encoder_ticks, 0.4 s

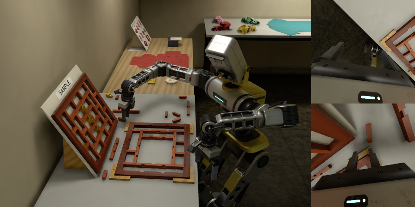R joints 96 59 -98 88 -95 86 81, 502 -369 57, 9 -11 -99, -78 -62 0, 32. L joints -27 125 30 100 120 -83 26, 412 351 179, 0 0 -100, 0 -100 0, 110. Torso joints 345. Base. Camera 1000 1195 1028, -36 -80 -48, -91 42 -2
3144,2714,933,3045,969,3028,2966,32,1745,3472,2388,3190,3418,1101,2340,110,345,0,0,2048

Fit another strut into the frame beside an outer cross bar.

3137,2738,936,2975,950,3020,2918,32,1745,3473,2388,3191,3418,1101,2340,110,345,0,0,2048
